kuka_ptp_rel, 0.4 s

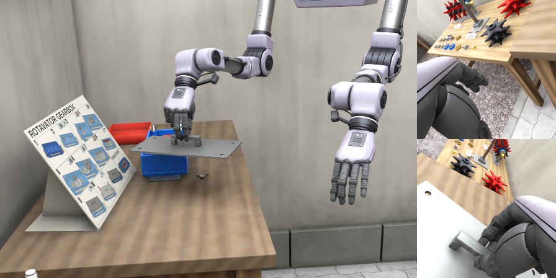R joints 17 -1 89 9 -69 -17, 577 -233 986, 2 0 -100, 96 28 2, 10, tips 15 36 124, 22 61 126, 5 60 125, -12 43 56, -28 40 51. L joints 19 -3 71 -4 -53 1, 595 243 916, 0 0 -100, -100 0 0, 96, tips 15 12 123, 26 -105 124, 5 -106 125, -16 -106 122, -40 -102 103. Torso joints 635. Base. Camera 1624 567 1369, -79 -54 -29, -55 83 -5

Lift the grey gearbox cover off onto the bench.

R: PTP_REL {A1 3.72, A2 -0.44, A3 -7.93, A4 5.47, A5 1.68, A6 -10.33}
R: GRIP(0.0)
